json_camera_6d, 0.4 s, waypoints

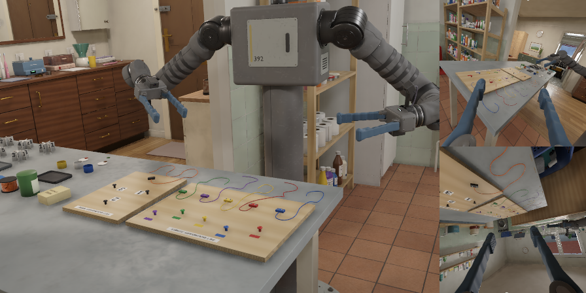R -156 -101 1396, 53 60 -60, 83 -20 53, 82. L 354 -55 1214, -99 15 -6, -12 -36 93, 124. Camera 487, -6 -96 -29
{"right": {"position": [-0.156, -0.101, 1.396], "rotation": [-0.196, 0.773, 0.604, 0.826, -0.202, 0.526], "gripper": 0.082}, "left": {"position": [0.354, -0.055, 1.214], "rotation": [-0.118, -0.921, -0.372, -0.116, -0.359, 0.926], "gripper": 0.124}}

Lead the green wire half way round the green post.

{"right": {"position": [-0.118, -0.041, 1.365], "rotation": [-0.070, 0.397, 0.915, 0.973, -0.174, 0.151], "gripper": 0.066}, "left": {"position": [0.354, -0.055, 1.214], "rotation": [-0.118, -0.921, -0.372, -0.116, -0.359, 0.926], "gripper": 0.124}}
